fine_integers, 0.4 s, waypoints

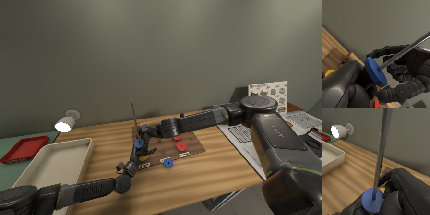R 432 -6 171, -9 49 -87, 98 19 1, 47, tips 15 4 125, 15 89 125, 7 44 71, -10 41 63, -22 40 57. L 448 -63 132, 27 -96 6, -96 -27 -2, 12, tips 7 -4 123, 20 -28 77, 5 -33 71, -9 -31 67, -19 -30 65. Base. Head -15 36. Camera 80 -23 644, 78 -21 -59, -26 -97 0
43243,-574,17093,-17226,-20866,-4666,4738,1505,399,12456,1475,8914,12529,658,4361,7145,-1033,4056,6282,-2158,3980,5652,44770,-6326,13183,13479,-10468,14519,1185,660,-386,12332,2024,-2819,7700,541,-3323,7110,-898,-3096,6730,-1889,-2981,6502,0,0,0,-2604,6282

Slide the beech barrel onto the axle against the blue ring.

44691,-5510,20740,-17921,-21169,-4675,4783,1505,340,12451,1481,8862,12528,657,4336,7405,-1032,4070,6573,-2159,3975,5816,44771,-6304,13183,13504,-10520,14513,1292,644,-389,12331,2021,-2827,7750,544,-3444,6802,-961,-3144,6502,-1664,-3047,6262,-4,-15,0,-2600,6282
